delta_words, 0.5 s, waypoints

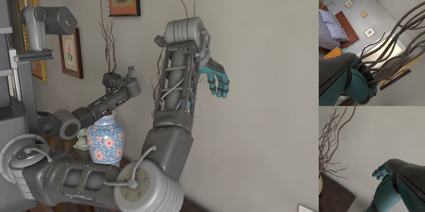R 106 273 948, -7 98 19, 71 -9 70, 96, tips 15 -12 123, 21 106 124, 4 106 125, -13 107 122. L -245 395 1828, -3 -2 100, 100 1 3, 0, tips 16 -42 120, 20 -53 122, 4 -48 123, -12 -65 120. Base. Camera 1775, -1 30 96, 100 3 0

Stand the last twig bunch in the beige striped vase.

R right 0 L left 1 up 54 tipright 1t503481491i500509496m500503498r500502500 B500500500
